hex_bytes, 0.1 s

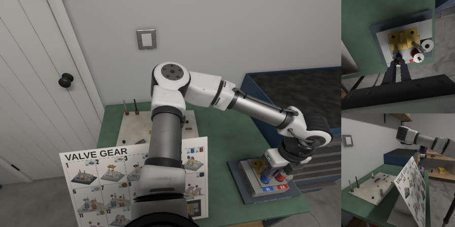R 340 530 254, -1 100 0, 99 1 14, 13. Base. Camera 658, 0 70 71, 100 0 0

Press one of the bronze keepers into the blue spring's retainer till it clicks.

8008007C6800800800CB7800800800
